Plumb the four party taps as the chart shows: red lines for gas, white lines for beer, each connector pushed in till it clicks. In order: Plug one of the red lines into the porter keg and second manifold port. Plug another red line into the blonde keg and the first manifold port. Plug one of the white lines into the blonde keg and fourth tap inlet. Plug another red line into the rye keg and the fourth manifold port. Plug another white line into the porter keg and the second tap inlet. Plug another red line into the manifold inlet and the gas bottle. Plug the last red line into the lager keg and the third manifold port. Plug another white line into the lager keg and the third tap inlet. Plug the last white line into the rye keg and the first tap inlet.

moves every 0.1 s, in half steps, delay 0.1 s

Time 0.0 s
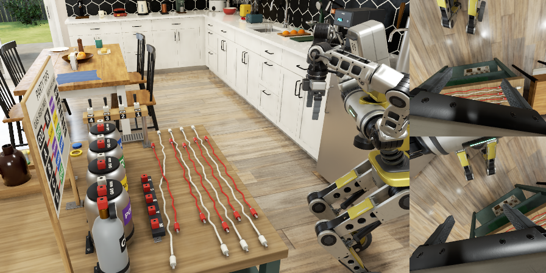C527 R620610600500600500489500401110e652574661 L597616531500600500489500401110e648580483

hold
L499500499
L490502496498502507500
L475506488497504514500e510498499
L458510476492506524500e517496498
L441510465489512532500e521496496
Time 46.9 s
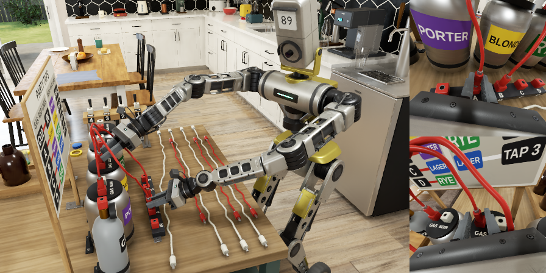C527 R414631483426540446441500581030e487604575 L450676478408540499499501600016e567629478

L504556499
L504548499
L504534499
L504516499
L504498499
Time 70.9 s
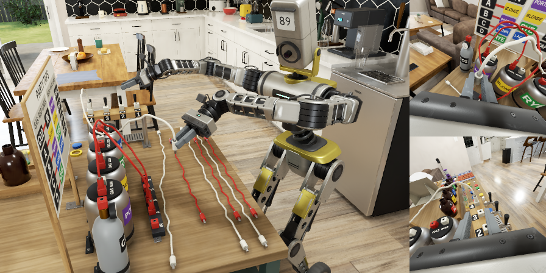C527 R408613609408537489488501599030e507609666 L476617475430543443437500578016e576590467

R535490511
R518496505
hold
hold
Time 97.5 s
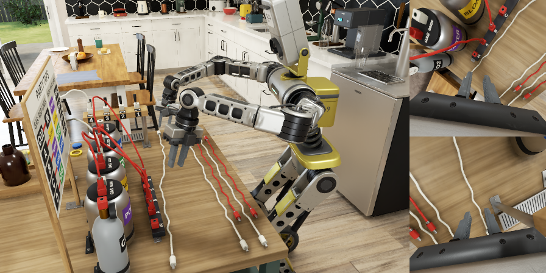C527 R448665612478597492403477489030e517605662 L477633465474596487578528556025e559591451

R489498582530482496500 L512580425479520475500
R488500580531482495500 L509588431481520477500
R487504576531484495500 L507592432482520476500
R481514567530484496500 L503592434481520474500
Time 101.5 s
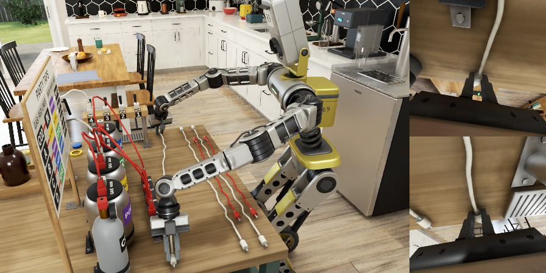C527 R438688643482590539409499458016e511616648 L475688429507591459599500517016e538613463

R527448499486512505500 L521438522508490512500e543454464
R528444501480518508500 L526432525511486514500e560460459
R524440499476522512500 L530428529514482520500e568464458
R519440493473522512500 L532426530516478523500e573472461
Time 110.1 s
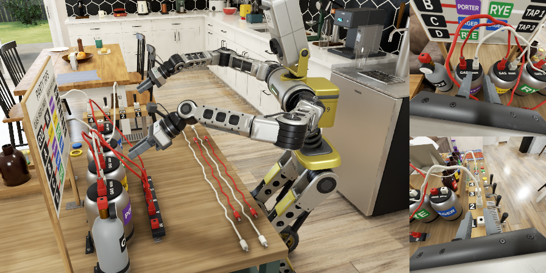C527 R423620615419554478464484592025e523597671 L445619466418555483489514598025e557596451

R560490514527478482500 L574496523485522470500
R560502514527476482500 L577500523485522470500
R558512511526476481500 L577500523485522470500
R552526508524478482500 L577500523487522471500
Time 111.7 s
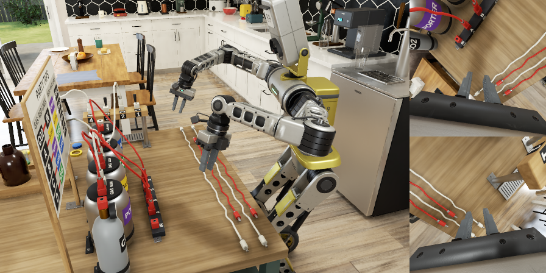C527 R466650619469595503408469522025e527594675 L501644477475595483569530566025e573598445

R541550502527478482500 L549564503485522473500
R541552502527478482500 L548564501485522473500
R541552502526478484500 L548562501485520473500
R540552504526478484500 L547562503485520473500
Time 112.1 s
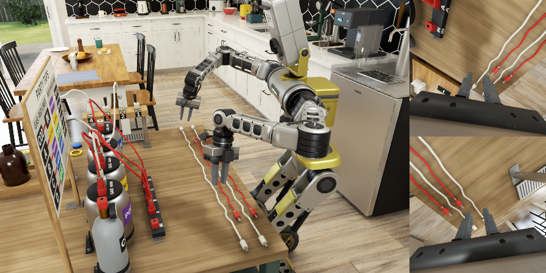C527 R475661620480596518402479501025e524594671 L512658478492596474584520551025e571600445

R540552504526478484500 L548564501485522473500e474502508
R537552504526480484500 L544562500486522474500e474500508
R531548504524480485500 L540558501488518476500
R524544502520484489500 L534552501489514480500
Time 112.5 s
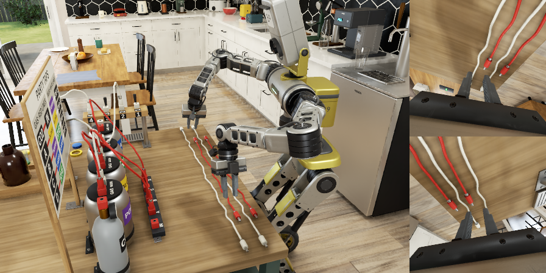C527 R483672621487593534402492483025e519597665 L521671478506593464593508535025e566600446

R517536500514488492500 L523542501492512486500
R510526502509494495500 L514530500497508491500
R504518502503498497500 L506518500499502496500
R503512500 L501510501
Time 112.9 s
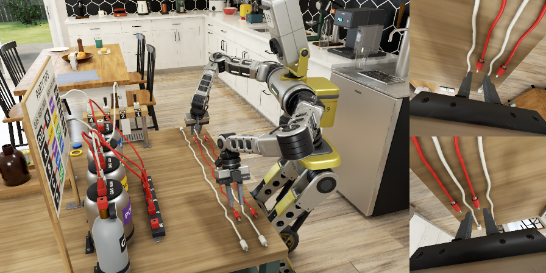C527 R486679621489590542403500475025e516601660 L526679478512590459596500528025e561602448

L499504501
L500502500
hold
hold
R499506501 L500506500
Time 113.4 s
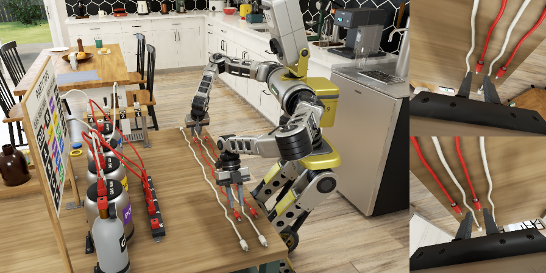C527 R486680621489590542403500475025e516601660 L526680478512590459596500528025e560603448

R497514503500498500500 L500512500
R497526506 L500522497500502500500e500516497
R496532504501498501500 L500528497501502501500e500520500
R497532503 L501532499e497514500
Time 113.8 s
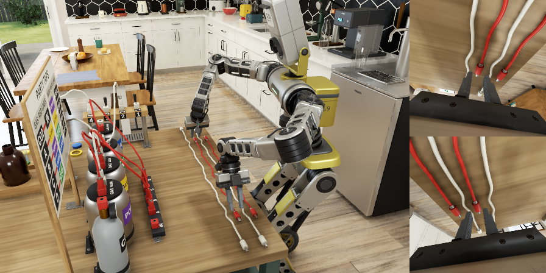C527 R486684622489590542403500474025e515603660 L526684478512590459596500528025e560604448

R500530503501498499500 L500530500
R499520501 L500524500
R500514500 L500518500
R500508500 L500510500
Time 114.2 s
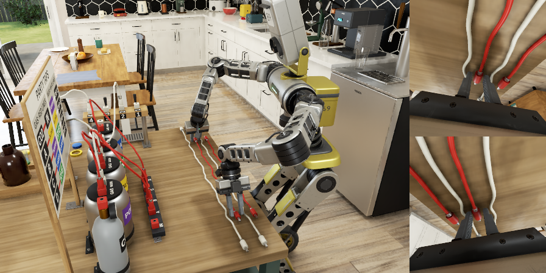C527 R485690622488590542404500473025e515606658 L526690478512591459596500528025e558607449

hold
hold
R501500499500500500475 L500500500500502500475
hold
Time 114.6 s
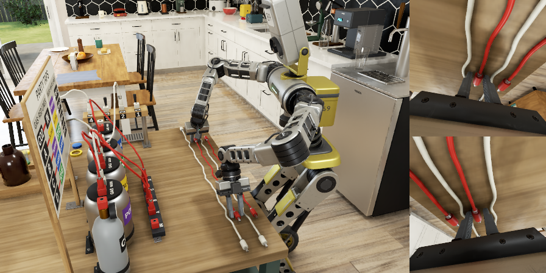C527 R485690622488590542404500473025e514606658 L526690478512591459596500527025e558607449

R500500500
hold
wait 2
R500490497 L500490503
R502478496499500501500 L498480504
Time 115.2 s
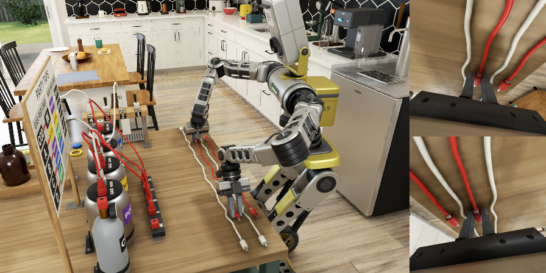C527 R485690622488590542404500473016e514606658 L526690478511591459596500527016e558608449

R502464493497502503500 L497466506503498503500
R500456489493506504500 L494458508504496504500
R499452484488512508500 L490450512505492509500
R498452483486516511500 L484448515510488513500
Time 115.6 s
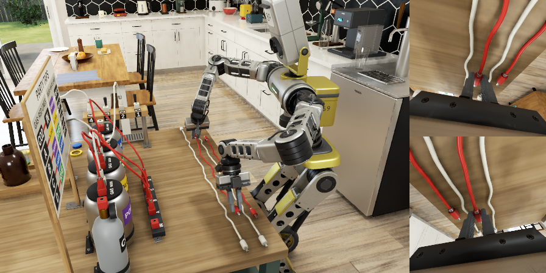C527 R486684620487591540403498475016e515603660 L525684479510591461596501528016e560606448

R496454482480520514500 L478448515514486517500
R496456479476522515500 L474448516515484522500
R495458477476522518500 L474448519516482523500
R495460477476522518500 L476450518518482524500
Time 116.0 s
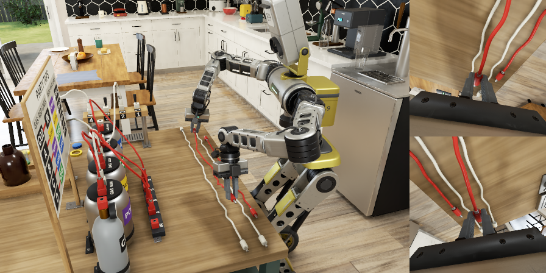C527 R485674616483594529402486490016e518599665 L521673482502595470592510538016e566603446

R493458479476522518500 L474450516518482524500
R493458479474524516500 L473448518516482523500
R493458479474524516500e518482519 L471448516516482523500
R493458479476522518500e517484517 L473448515516482523500
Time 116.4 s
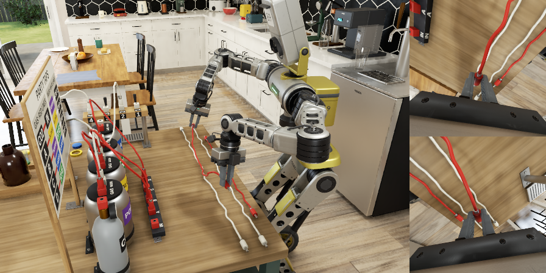C527 R484664612474595515404472510016e522597670 L516661486488598481583520552016e572602444

R493456479476522518500 L474448516516482523500
R492456480474522516500 L473448518516482523500
R493456481474524516500 L470450518516482523500
R492454480476524518500 L468452519518482524500
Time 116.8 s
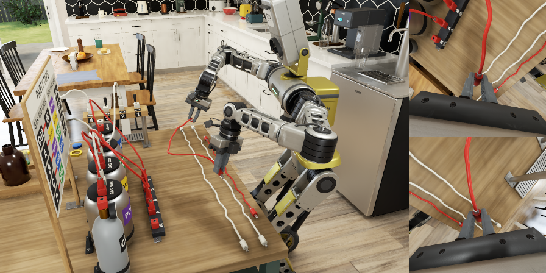C527 R482655607464593503412465532016e525594673 L510650490473596491571526566016e575602444

R491454481476522518500 L463456522518482524500
R489456486476522518500 L460460524515482524500e494482503
R486458491476522518500 L457462527515482524500e487484504
R483458497476522518500 L455464529518482524500e481490507
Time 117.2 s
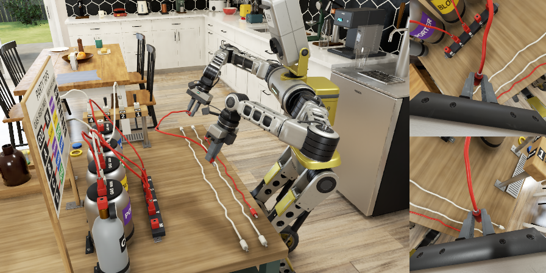C527 R480645603451587494425462553016e528593676 L502641494457590498556528578016e575600444

R477458502476524518500 L455466529516484523500e480490505
R474460508476524518500 L454466527516484523500e477490508
R473458509476522518500 L454464527518482524500e479486509
R471458511476522518500 L455464529518482524500e476488509
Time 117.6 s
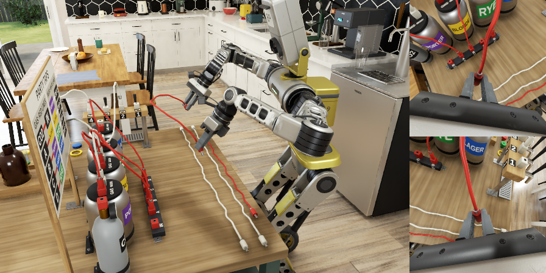C527 R476636604439578488441464572016e531593679 L492633500442582502541527587016e570598445

R473458512476524518500 L455462529516482526500e474486511
R473458512476524518500 L456464526515482524500e470488512
R473458512476522518500 L456464526516482523500e469488513
R473458512476522518500 L457464527518482524500
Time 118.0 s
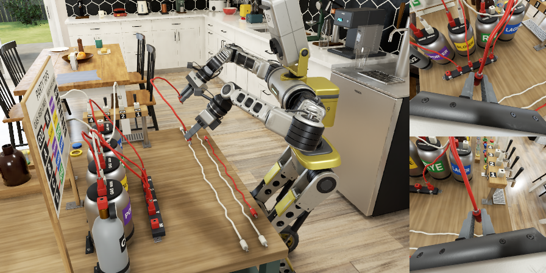C527 R470627606427567486459472587016e534594682 L483625506428570502524521595016e565595447

R473460515476524518500 L457464527518482524500
R473458515476524518500 L456462526516482523500
R474458514476522518500 L457464524516482523500
R476462512477520516500e499496496 L461466523514484523500
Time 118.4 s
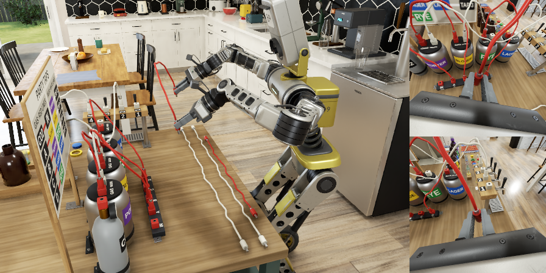C527 R464618609417554489477485596016e534595683 L473617512417556500508511599016e557592451

R480468511480518514500 L468470519512486519500
R484472510486514511500 L474476514511488514500
R490482507493510507500 L483486508507492510500
R494492503496504504500 L491494505
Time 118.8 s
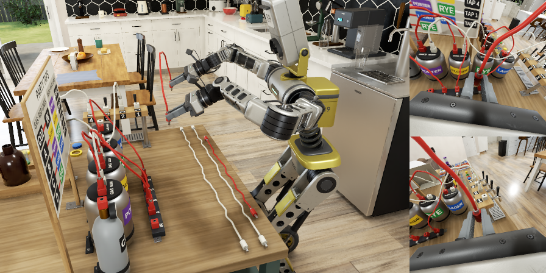C527 R460611612410544493491498600016e534595683 L466611516411545496496501600016e550591456

hold
L500498500501500501500
hold
hold
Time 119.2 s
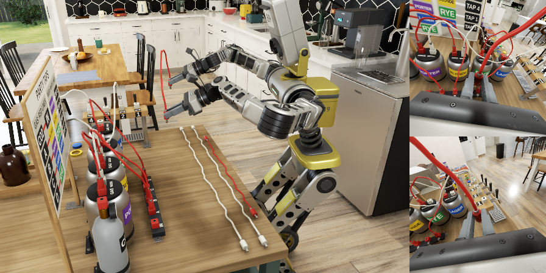C527 R459610612409542494493500600016e534595682 L465610517410542495494500600016e549591457

R500500500 B500500501
B500500507
B500500518
R501500499500502500500 B500500532
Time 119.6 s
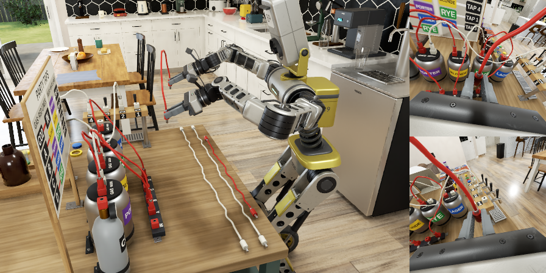C527 R458610611410542493492500600016e533595682 L465610516410542494494500600016e550591456

R500500497 B500500545
R499498496500500500500 L500500497 B500500556
B500500564
L501500499 B500500570
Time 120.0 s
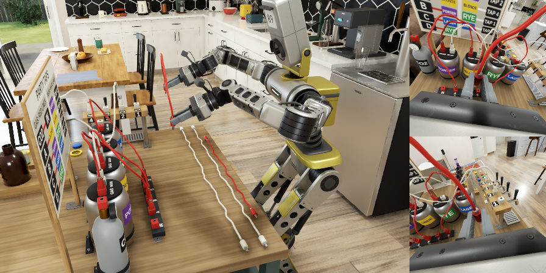C527 R455610593411542483481500598016e520595672 L473610500411542483481500598016e565591451

R501500499 B500500574
L501500499 B500500576
B500500576
B500500572
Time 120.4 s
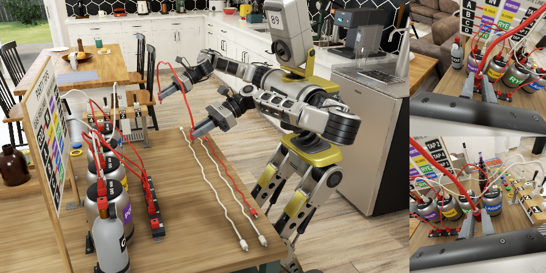C527 R454610561417542464460500592016e500595653 L492610474417542464460500592016e592591446

B500500566
B500500558
B500500548
L499500501 B500500537
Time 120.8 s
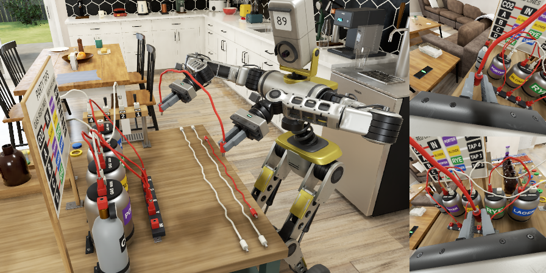C527 R459610532426542448442500582016e486595631 L514610455426542448443500582016e618591448

R500500503 B500500524
L499500501 B500500510
R498500504 L497500503
hold
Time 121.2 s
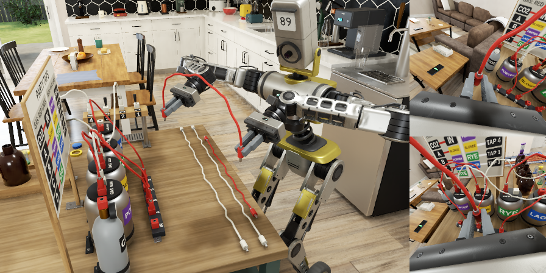C527 R463610522430542442436500577016e482595623 L524610449430542443437500577016e627591450

hold
hold
hold
R502508487 L501500499
R502518470 L503500497
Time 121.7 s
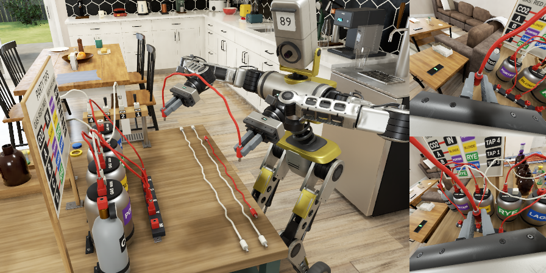C527 R463610522430542442436500577016e482595623 L523610449430542443437500577016e627591449

R503530451 L504500493
R503540434500502500500 L506500492
R505548421 L507500490
R506552411500502500500 L507500490
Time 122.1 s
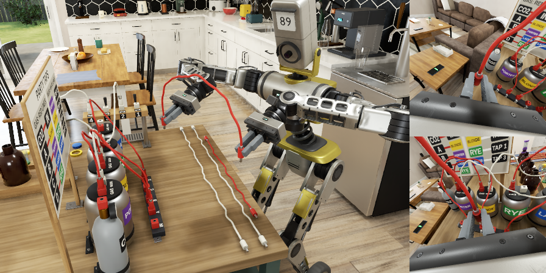C527 R463616513430542443437500577016e480597613 L524610448430542443437500577016e628591449

R507556408499502501500e505516407 L509500492
R507556408499502501500 L510500490
R505556410500502500500 L509500489
R505556410 L509500489
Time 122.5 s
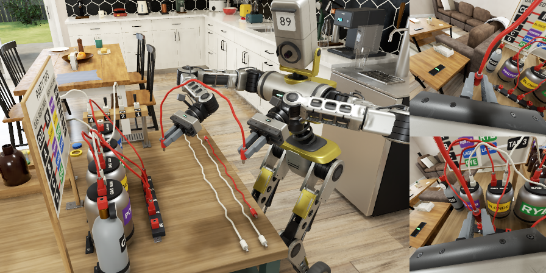C527 R464628493429542444438500579016e481601592 L526610446430542443437500577016e631592449

R504558414500502500500 L509500489
R499562421 L510500490
R489570433499502501500 L507500490
R479578446e531538448 L507500490
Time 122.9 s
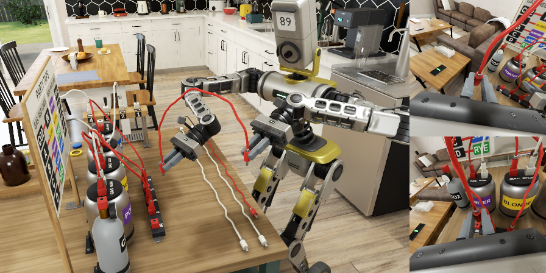C527 R464641475428543445439500580016e487608574 L528610444430542443437500577016e633593450

R473584460e529522455 L509500489
R468582470500502500500e531512460 L510500490
R469570479e528516465 L509500492
R475556485e523518472 L507500490
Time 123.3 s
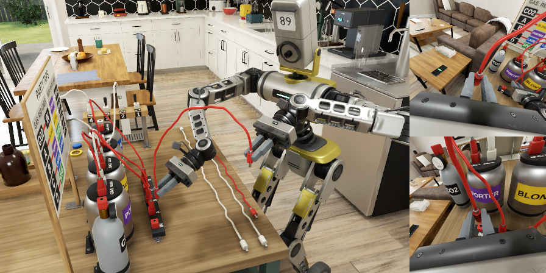C527 R459658465427542446440500580016e494614563 L530610441430542443437500577016e636594450

R485536490e517510481 L506498492
R492520494e512502486 L506500494
R496510498e504502496 L504500496
hold
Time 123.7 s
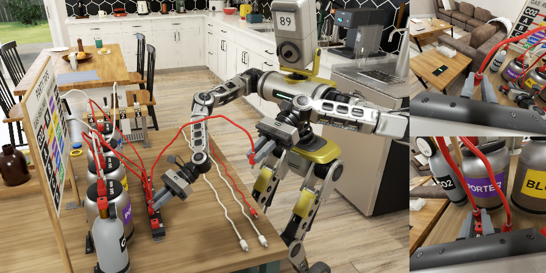C527 R455667462427542446441500581016e498617559 L531610440430542443437500577016e638595450

hold
hold
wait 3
L499500501
hold
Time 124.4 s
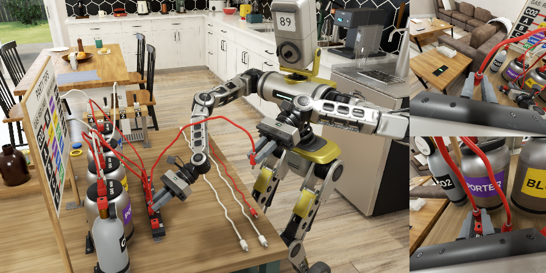C527 R455667462427542446441500581016e498617559 L531610439430542443437500577016e638595450

hold
hold
R502504496
R503508494
R504512496
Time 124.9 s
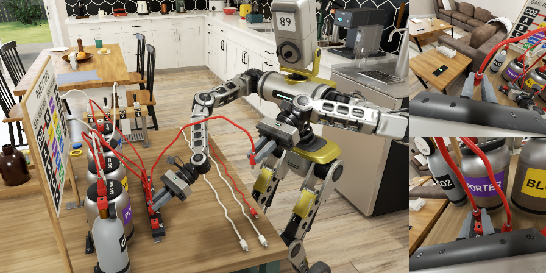C527 R455667462427542446441500581016e498617558 L531610440430542443437500577016e638595450

R504514496
R504518496
R504520496
R503522497
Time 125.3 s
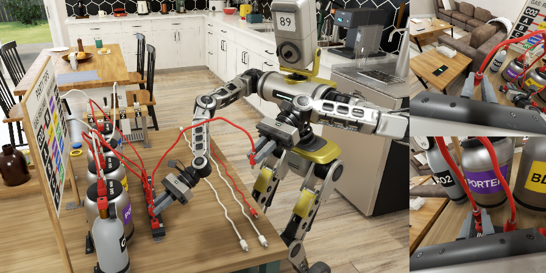C527 R456671461427542446441500581016e500620557 L531610440430542443437500577016e638595450

R499520499
R500522500
R500528500500500497500e510506493 L499500499
R499534499502500496500e514506489
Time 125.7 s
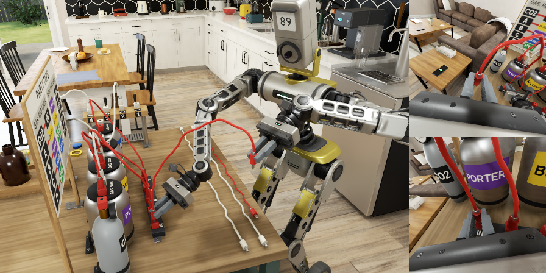C527 R456674461426541446441500581016e501622556 L531610440430542443437500577016e638595450

R499534499503500494500e513512490
R499538499e512518492
R499540499
R499536499
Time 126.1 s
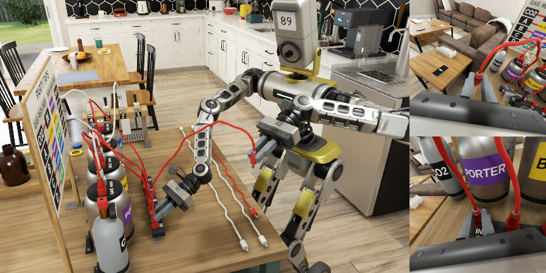C527 R456676461426542447441500581016e503623555 L531610440430542443437500577016e638595450

R499538499
R499538499504498493500
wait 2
R499532499503500494500
R499526499
